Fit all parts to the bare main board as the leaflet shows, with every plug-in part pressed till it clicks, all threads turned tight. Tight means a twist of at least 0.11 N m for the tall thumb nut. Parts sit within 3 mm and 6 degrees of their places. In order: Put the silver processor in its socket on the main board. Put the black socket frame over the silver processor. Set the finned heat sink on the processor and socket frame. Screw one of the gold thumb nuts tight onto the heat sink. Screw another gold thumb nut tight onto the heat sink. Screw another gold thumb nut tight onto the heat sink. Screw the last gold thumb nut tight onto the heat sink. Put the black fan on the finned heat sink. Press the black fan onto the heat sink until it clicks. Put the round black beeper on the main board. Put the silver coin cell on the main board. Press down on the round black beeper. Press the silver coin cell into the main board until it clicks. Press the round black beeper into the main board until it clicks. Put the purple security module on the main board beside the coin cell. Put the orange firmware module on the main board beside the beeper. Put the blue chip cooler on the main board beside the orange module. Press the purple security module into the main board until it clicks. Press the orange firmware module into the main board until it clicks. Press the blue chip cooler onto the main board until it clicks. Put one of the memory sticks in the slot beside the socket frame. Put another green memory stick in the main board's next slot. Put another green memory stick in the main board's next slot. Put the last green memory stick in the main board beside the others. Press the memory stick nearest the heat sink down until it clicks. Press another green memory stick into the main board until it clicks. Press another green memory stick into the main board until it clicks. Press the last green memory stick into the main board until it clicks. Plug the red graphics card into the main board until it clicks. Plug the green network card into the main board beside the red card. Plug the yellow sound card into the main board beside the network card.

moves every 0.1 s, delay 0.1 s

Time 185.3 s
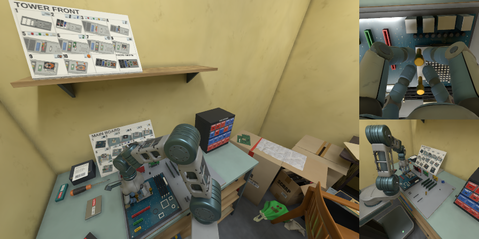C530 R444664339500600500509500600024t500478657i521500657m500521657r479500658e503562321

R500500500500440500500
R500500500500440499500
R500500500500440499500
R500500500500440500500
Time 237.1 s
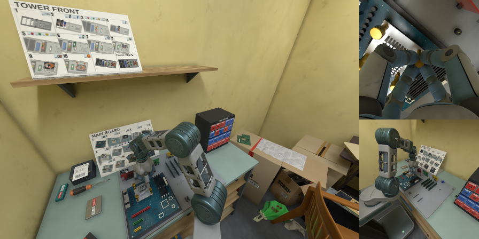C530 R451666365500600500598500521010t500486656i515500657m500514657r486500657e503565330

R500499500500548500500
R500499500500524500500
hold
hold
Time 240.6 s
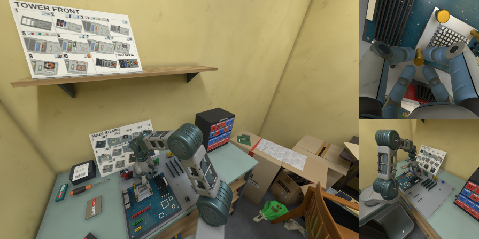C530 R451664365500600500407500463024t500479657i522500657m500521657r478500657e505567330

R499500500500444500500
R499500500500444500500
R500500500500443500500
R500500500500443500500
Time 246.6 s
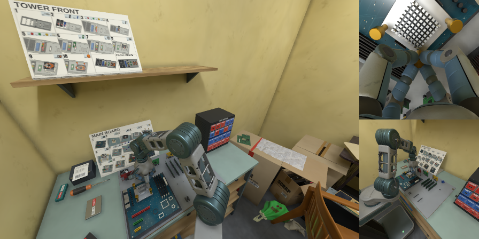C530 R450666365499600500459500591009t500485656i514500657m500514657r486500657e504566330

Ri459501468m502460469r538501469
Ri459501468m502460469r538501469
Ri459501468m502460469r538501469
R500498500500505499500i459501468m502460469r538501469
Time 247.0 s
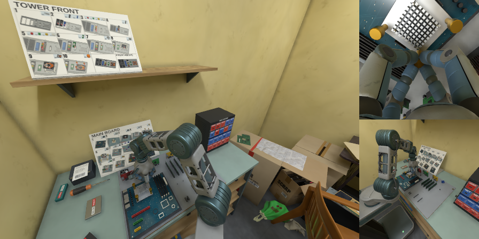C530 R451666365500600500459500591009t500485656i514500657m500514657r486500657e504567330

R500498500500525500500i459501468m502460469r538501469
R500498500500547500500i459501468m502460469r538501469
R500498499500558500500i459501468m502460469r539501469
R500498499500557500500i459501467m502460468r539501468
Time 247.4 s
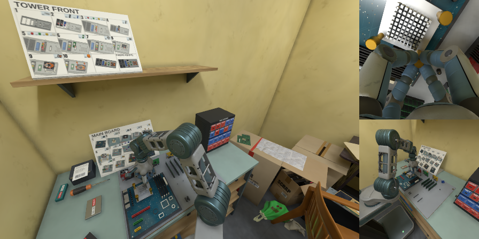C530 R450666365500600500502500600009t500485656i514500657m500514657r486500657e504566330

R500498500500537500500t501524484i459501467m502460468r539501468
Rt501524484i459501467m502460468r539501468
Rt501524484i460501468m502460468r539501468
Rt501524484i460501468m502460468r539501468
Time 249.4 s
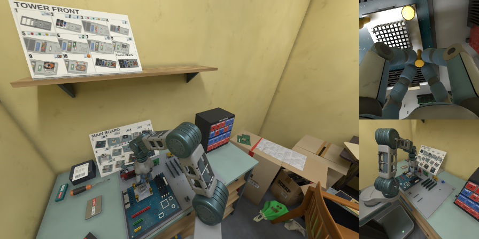C530 R450665365500600500544500590018t500481656i519500658m500519657r481500657e504565330

R500498500t500500501i503500500m500502500
R500494500t500498501r499500500
R500490500m500502500
R500488500t500498501r498500501
R501490500m500501500
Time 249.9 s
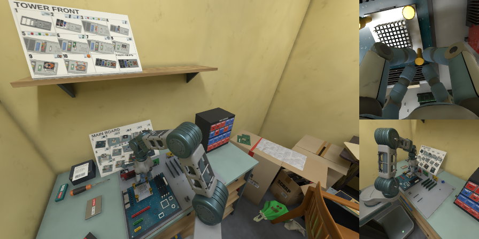C530 R450662365500600500544500590022t500480657i521500658m500521657r480500657e505565329

R500495500t500499501
R500498500
hold
hold
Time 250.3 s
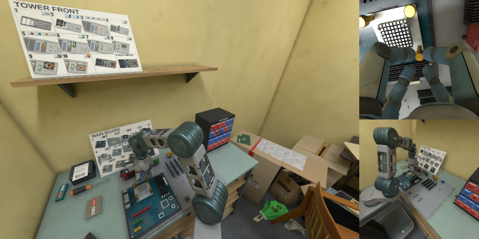C530 R450660365500600500544500590023t500479658i521500658m500521657r479500658e505564329

hold
hold
R500502501
hold
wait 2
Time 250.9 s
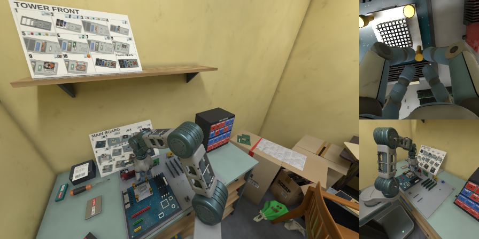C530 R450660365500600500544500590023t500479658i521500658m500521657r479500658e505564329

Rt500488500i490500500m500512500r488500500
Rt500480500i478500488m500511499r487500500
Ri478500488m500512500r475500506
Ri479500487m500513500r475500504
Ri481500485r475500503
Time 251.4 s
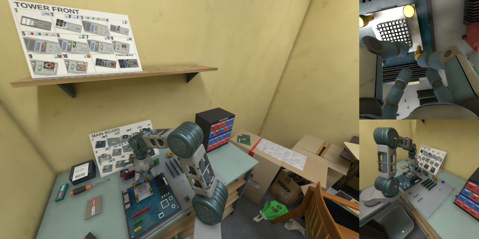C530 R450660365500600500544500590050t500462658i505500651m500531657r466500659e505564329

Ri482500483r474500500
Ri483500483r474500498
Ri488500485r474500497
Ri493500487r474500494
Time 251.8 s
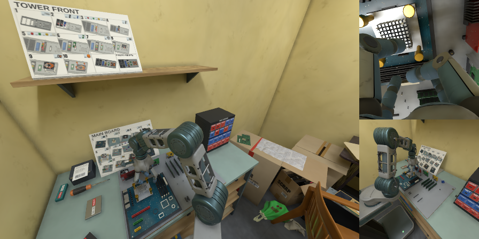C530 R450660365500600500544500590063t500459658i482500631m500541657r431500662e505564329

Ri496500490r475500492
Ri498500491r475500490
Ri498500491r476500489
R500499500i499500492r479500489
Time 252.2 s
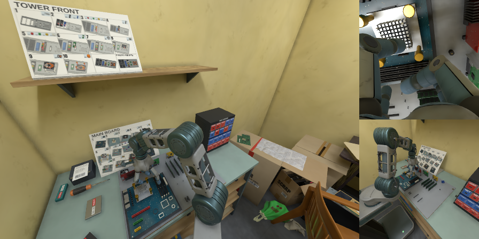C530 R450660365500600500544500590063t500459658i476500619m500541657r402500653e505564329

R499493500500501500500i499500491r483500490
R498487500i500500492r487500492
R496484502500502500500i500500492r490500493
R494484503500503500500i500500492r491500494
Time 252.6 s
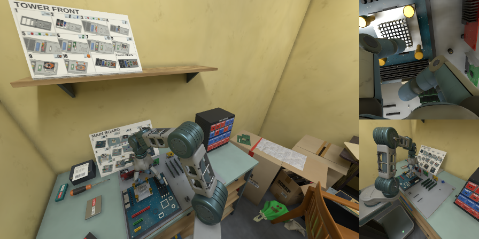C530 R450657365500600500545500589063t500459658i475500609m500541657r382500642e506564328

R489487505500504500500i501500492r493500495
R485490506500506500500i501500493
R482495508500508499500
R480500509500509500500
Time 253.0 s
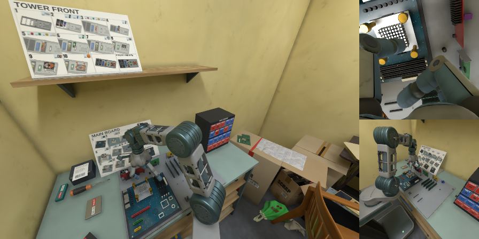C530 R445652367500600500551500586063t500459658i476500600m500541657r374500636e501565330

R478504510500509500500
R478505510500509500500e481511510
R478506510500509500500
R479506510501509501500
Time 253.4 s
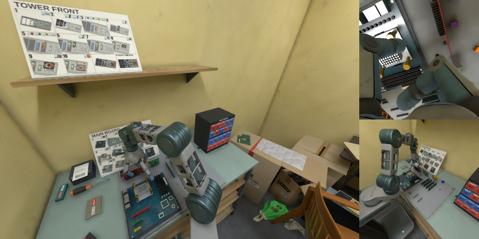C530 R436653371501600500562500578063t500459658i476500598m500541657r374500636e493569334

R479506510501509501500
R478506510500510500500
R478506510500510500500
R478506510501509500500
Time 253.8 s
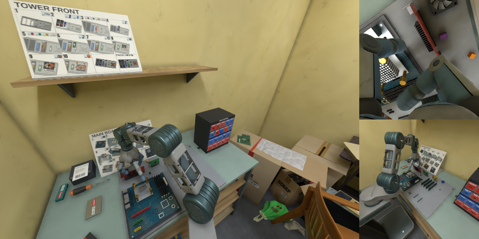C530 R428655375500600500572500570063t500459658i476500598m500541657r374500636e486572337

R479505510501509500500
R479505510500509501500
R478506510500509501500
R478506509501509500500
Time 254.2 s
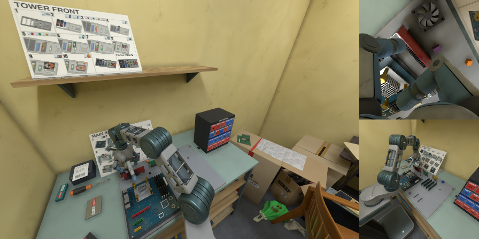C530 R419658380500600500581500559063t500459658i476500598m500541657r374500636e477577340

R478506509501509500500
R479507509500509500500
R483510509500508501500
R487513506501506501500
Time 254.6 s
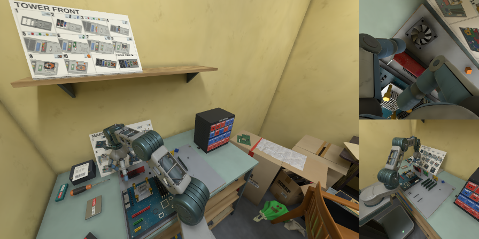C530 R409661384501600499589500546063t500459658i476500598m500541657r374500636e466585344

R493514503
R497515501500501500500
R500515501
R500514500
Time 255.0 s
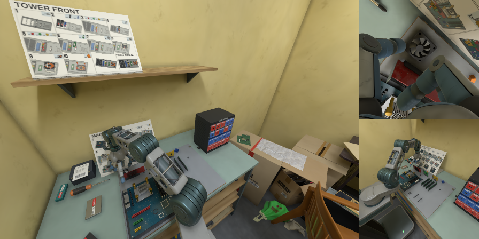C530 R406667386500600500591500543063t500459658i476500598m500541657r374500636e463588345

R500508499
R500503500
hold
hold
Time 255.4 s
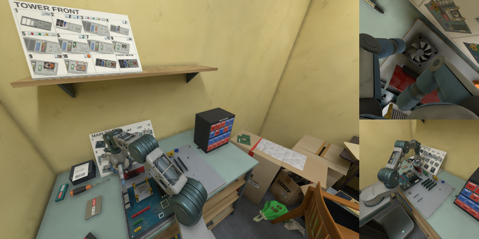C530 R406670386500600500590500543063t500459658i476500598m500541657r374500636e463589345

R501506501
R501513501e501507503
R501516502e502509503
R500515501
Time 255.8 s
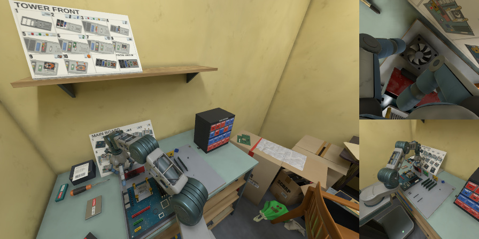C530 R406675386500600500590500543063t500459658i476500598m500541657r374500636e463591346

R500513500
R500511499
R500506500
hold
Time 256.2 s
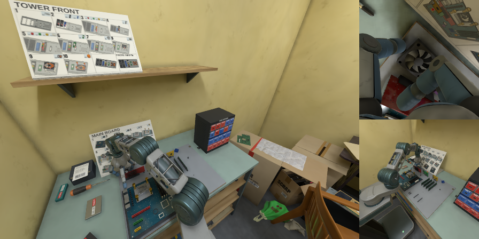C530 R406679386500600500590500543063t500459658i476500598m500541657r374500636e462593347

R500500500
hold
Rt500508500m500491500
hold
hold
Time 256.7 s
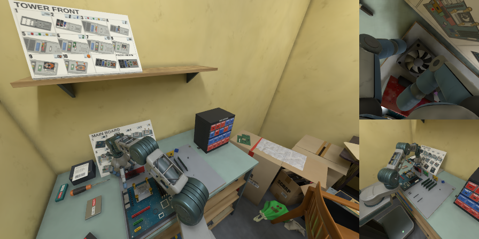C530 R406679386500600500590500543056t500462658i476500598m500538658r374500636e462593347

R500500500m500497500
Rt500503499m500497500
Rt500505499m500495499
Rt500506498m500494499
Rt500507498m500492498
Rm500491497
Rm500489496
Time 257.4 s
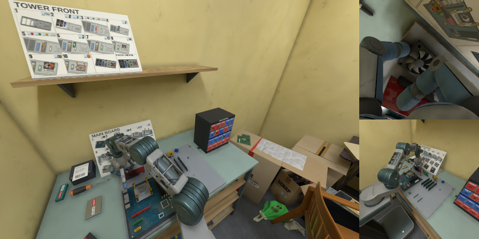C530 R406679386500600500590500543048t500468657i476500598m500534658r374500636e462593347

hold
hold
R500495500
R500488500
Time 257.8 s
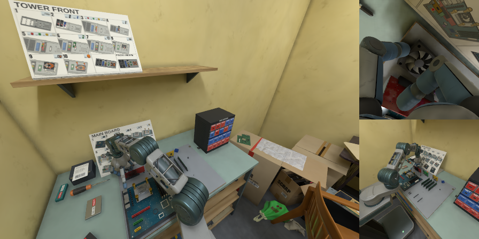C530 R406679386500600500590500543047t500467658i476500598m500534658r374500636e463593346

R500478500
R500471500
R500466500
R501463499
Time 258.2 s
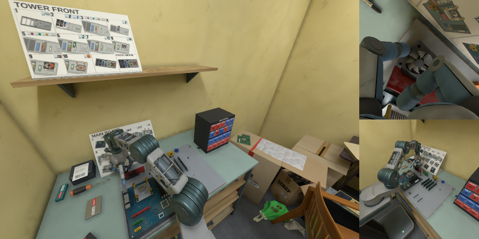C530 R406668386500600500590500543047t500467658i476500598m500534658r374500636e464588345

R505465490
R513470480
R525482470500499500500
R535493464500498500500
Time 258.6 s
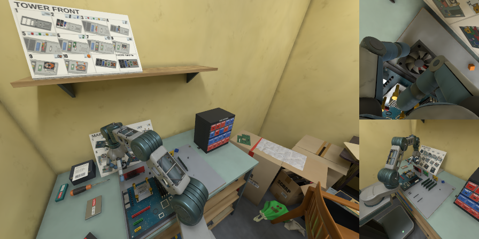C530 R411656378500600500590500543047t500467658i476500598m500534658r374500636e472579340

R543501464500498500500e545475481
R547505466499498499500
R549507467499497499500
R548507467499497500500
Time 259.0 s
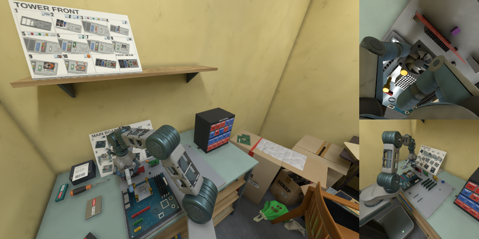C530 R430657364500600501589500546047t500467658i476500598m500534658r374500636e490568331

R545507469499497500500
R540507474499497499500
R525510483
R511513492
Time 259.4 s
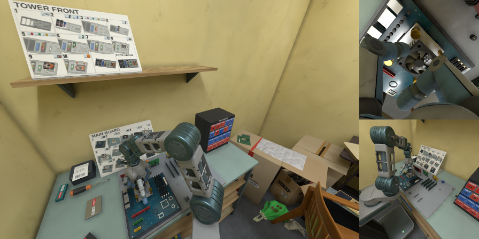C530 R445660353500600501587500550047t500467658i476500598m500534658r374500636e503563325

R503510498
hold
hold
hold
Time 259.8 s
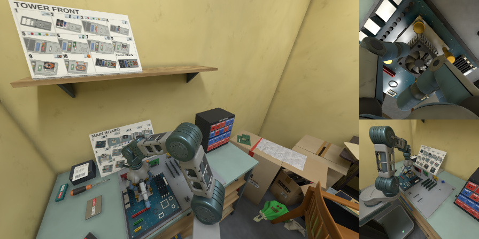C530 R447663352500600500587500550047t500467658i476500598m500534658r374500636e504563325

R499502501
R499504501
R499505501
R499505500
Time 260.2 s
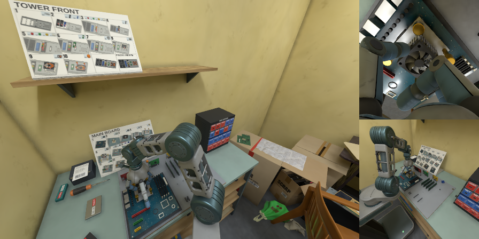C530 R447664352500600500587500550047t500467658i476500598m500534658r374500636e503563325

R500504500
R500504500
hold
hold
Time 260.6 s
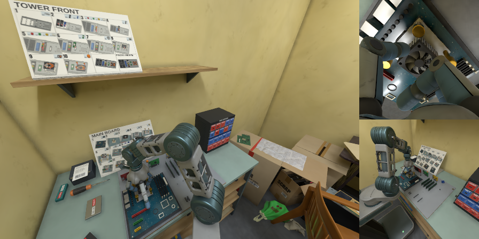C530 R447666352500600500587500550047t500467658i476500598m500534658r374500636e502564326

hold
Rt500486500m500511500
Rt500478499m500514500
Rt500477497m500514499
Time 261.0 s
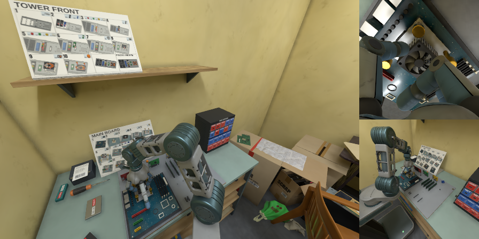C530 R447666352500600500587500550064t500457658i476500598m500540658r374500636e502564326

Rt500495500m500507500
Rt500508501m500498500
Rt500512502m500495500
Rm500495500
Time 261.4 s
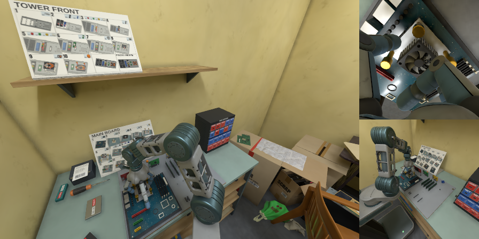C530 R447666352500600500587500550070t500455658i476500598m500544658r374500636e502564326

Rt500504500
Rm500498500
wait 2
R500493500
R500486500
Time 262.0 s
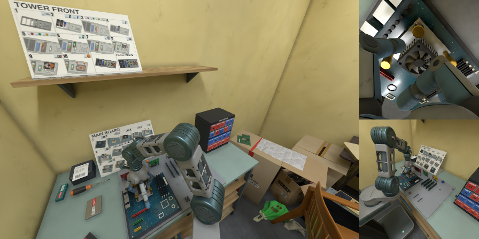C530 R447666352500600500587500550063t500459658i476500598m500541658r374500636e503564325

R501481500
R501482500
R501488500
hold
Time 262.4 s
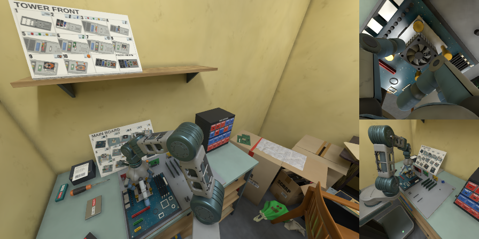C530 R447659352500600500587500550063t500459658i476500598m500541657r374500636e505562324

hold
hold
Rt500504501i500500505m500499501r504500504
Rt500521502i503500527m500494503r526500520
Rt500543498i520500554m500490509r563500532
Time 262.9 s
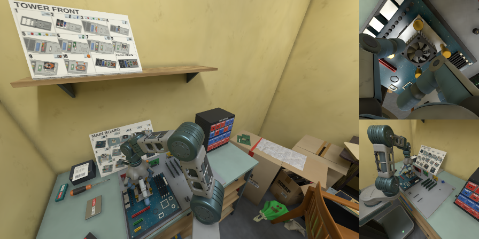C530 R447658352500600500587500550061t500461658i476500601m500541658r375500638e506562324

Rt500560486i539500560m500488509r582500529
Rt500551482i542500544m500489507r574500516
Ri531500522r548500504
Rt500536478i536500519m500495500r524500499
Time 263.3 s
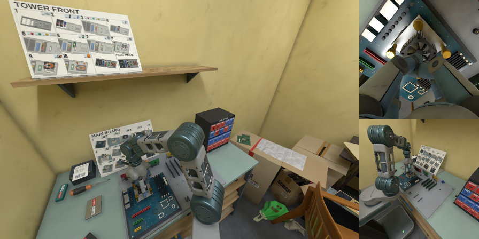C530 R447658352500600500587500550017t500494663i488500649m500530668r455500670e506562324

Rt500530483i527500515m500496499r511500498
Rt500527484i533500512m500493493r513500493
Rt500517489i531500497m500494479r510500480
Rt500509492i529500481m500493463r507500462
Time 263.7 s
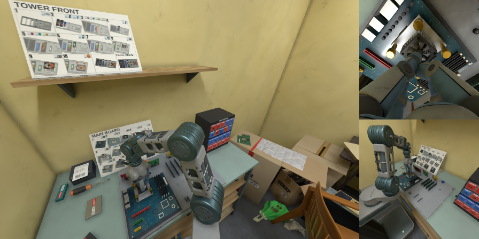C530 R447658352500600500587500550012t500493663i487500650m500524667r472500667e506562324

Rt500503495i531500480m500500462r502500465
Rt500500498m500503477
Rt500500498i515500495r498500487
Rt500501499m500503497
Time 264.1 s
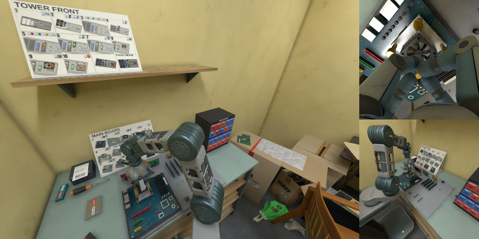C530 R447658352500600500587500550002t500498657i514500628m500518629r480500632e506562324

Ri503500499m500501496r499500496
R500502500t500503499i502500499
R500506501i501500499
R501507501t500502500r500500499
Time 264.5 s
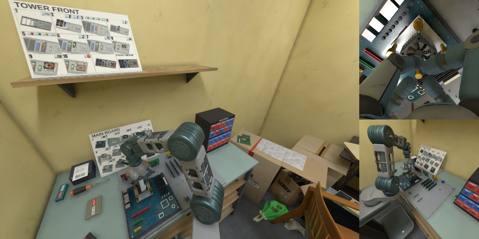C530 R447659352500600500587500550002t500499656i520500626m500520625r479500625e505562324

R501504500t500501501i500500499
hold
Rt500500501
hold
